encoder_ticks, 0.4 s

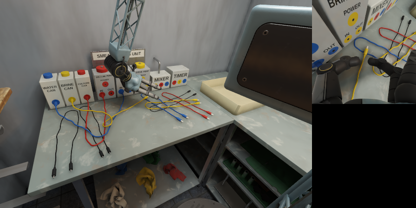R joints 1 76 11 90 89 -50 58, 752 -92 882, 17 -63 -75, -90 -41 13, 19, tips 0 -22 157, 30 125 157, 0 20 160, -30 125 156. Torso joints 803. Camera 119 391 1332, 59 -58 -56, -67 -74 7
2064,2917,2178,3076,3063,1474,2702,19,0,-22,157,30,125,157,0,20,160,-30,125,156,803

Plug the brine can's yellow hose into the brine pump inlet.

2066,2974,2214,2960,3212,1378,2689,18,0,-22,157,30,125,157,0,19,160,-30,126,156,803
